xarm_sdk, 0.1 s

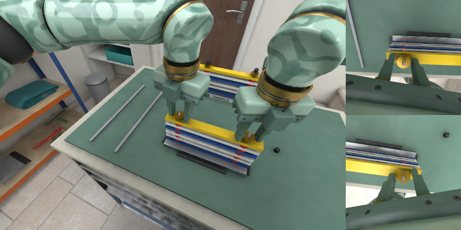R 394 -132 150, 2 0 -100, 11 -99 1, 35. L 440 33 149, 1 0 -100, -44 -90 0, 35. Base. Head 8 46. Camera 174 11 426, 68 10 -73, 14 -99 0
right.set_servo_cartesian([393.9, -131.9, 149.9, 179.7, -0.9, 6.5])
right.set_gripper_position(272)
left.set_servo_cartesian([439.7, 32.6, 149.2, 180.0, -0.5, -25.9])
left.set_gripper_position(272)
base.move(0.0, 0.0, 0.0)
head.move(8.2, 46.5)

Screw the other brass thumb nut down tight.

right.set_servo_cartesian([394.3, -131.8, 150.3, 179.3, -0.7, 32.8])
left.set_servo_cartesian([439.4, 32.8, 149.0, 179.8, -0.6, 0.4])
